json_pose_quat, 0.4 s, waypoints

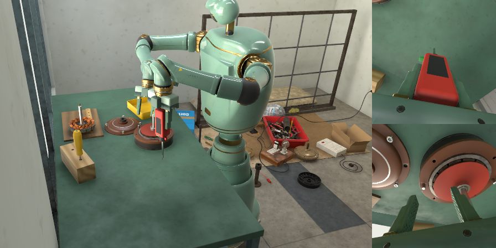R 468 -34 112, 26 33 -91, -78 62 0, 55. L 519 320 244, 1 0 -100, -40 92 0, 42. Base. Camera 931 1362 842, -39 -79 -47, -91 42 4
{"right": {"position": [0.468, -0.034, 0.112], "rotation": [0.191, -0.426, 0.879, 0.095], "gripper": 0.055}, "left": {"position": [0.519, 0.320, 0.244], "rotation": [0.003, -0.205, 0.979, -0.001], "gripper": 0.042}, "base": [0.000, 0.000, 0.000]}

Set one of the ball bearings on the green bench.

{"right": {"position": [0.438, 0.008, 0.128], "rotation": [0.264, -0.420, 0.858, 0.131]}, "left": {"position": [0.519, 0.320, 0.245], "gripper": 0.032}}
